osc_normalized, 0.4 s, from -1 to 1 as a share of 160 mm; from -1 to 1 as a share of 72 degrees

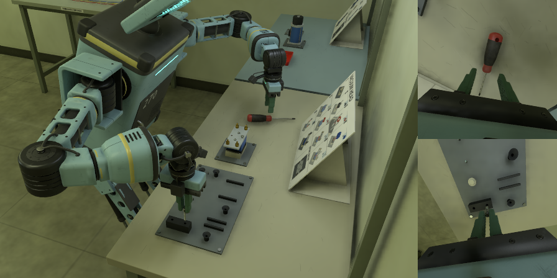R 372 -373 98, 1 1 -100, 100 -1 1, 10. L 454 299 70, 0 0 -100, -44 90 0, 48. Base. Camera 694 -1068 856, -28 77 -57, 94 35 1

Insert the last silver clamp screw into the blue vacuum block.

[0.010, 0.334, 0.349, 0.004, 0.005, -0.001, 1.00, 0.000, 0.000, 0.000, 0.000, 0.000, 0.000, 0.13, 0.000, 0.000, 0.000]
